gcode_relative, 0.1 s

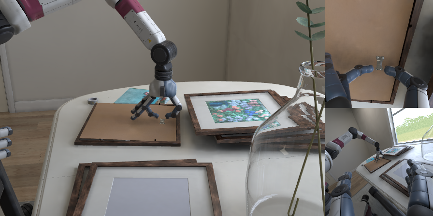R 568 -107 1038, -7 99 -7, 97 5 -24, 126, tips 0 -75 145, 23 74 147, 0 74 147, -23 74 147. L 488 584 785, -3 -2 -100, 84 55 -4, 22, tips 0 21 129, 23 -103 129, 0 -19 130, -23 -98 133. Camera 1219 -435 1333, -54 75 -38, 81 58 -1

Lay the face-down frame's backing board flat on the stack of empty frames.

T2 G91 G1 X-0.1 Y0.6 Z-5.4 A0.0 B0.0 C0.0 S21.6
